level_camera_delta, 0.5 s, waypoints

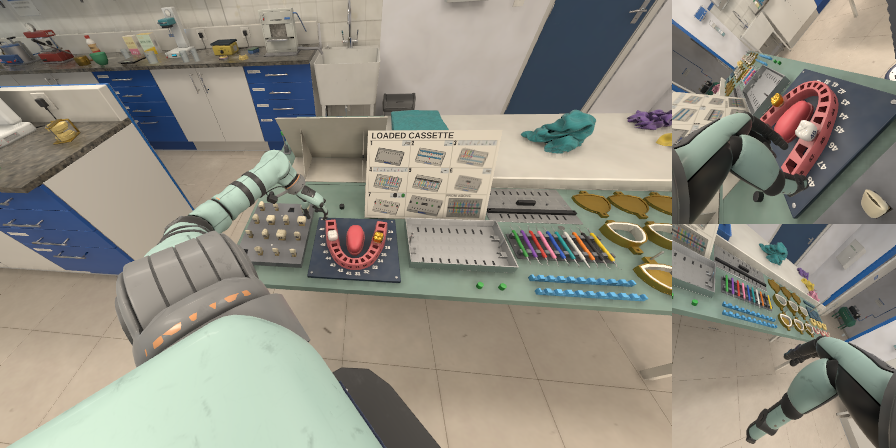R 463 388 -2, 0 100 0, 78 0 62, 81, tips 13 -10 103, 18 89 104, 3 90 105. L -92 547 536, -1 100 0, -99 -1 16, 25, tips 12 -13 105, 13 -65 105, 5 -36 62. Base. Head 52 45. Camera 1429, -4 74 68, 100 5 0

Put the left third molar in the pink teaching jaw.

R500500500 L477500517500434500499t500500500i500499500m500500500 B500500500 E500500
